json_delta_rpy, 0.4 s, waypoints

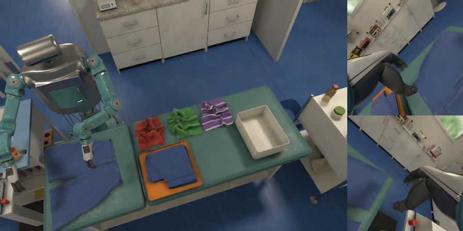R 629 -309 965, 7 0 -100, 100 -6 7, 68, tips 15 5 124, 21 88 125, 4 88 126. L 615 91 963, -1 1 -100, -100 6 1, 65, tips 15 -7 124, 21 -86 126, 4 -87 125. Base. Camera 1292 487 2253, -54 10 -84, 28 96 -7

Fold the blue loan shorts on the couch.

{"right": {"position": {"x": 110.7, "y": -18.8, "z": 7.5}, "rotation": {"roll": -0.1, "pitch": -1.2, "yaw": -1.6}, "thumb": {"thumb_x": 0.0, "thumb_y": -0.2, "thumb_z": 0.0}, "index": {"index_x": 0.0, "index_y": 0.2, "index_z": 0.0}, "middle": {"middle_x": 0.0, "middle_y": 0.2, "middle_z": 0.0}}, "left": {"position": {"x": 72.3, "y": -13.6, "z": 9.3}, "rotation": {"roll": 0.1, "pitch": -0.5, "yaw": -1.7}, "thumb": {"thumb_x": 0.0, "thumb_y": 0.4, "thumb_z": 0.3}, "index": {"index_x": 0.4, "index_y": -0.7, "index_z": 0.1}, "middle": {"middle_x": 0.0, "middle_y": 0.7, "middle_z": -0.3}}, "base": {"forward": 0.0, "left": 0.2, "turn_left": 0.0}}
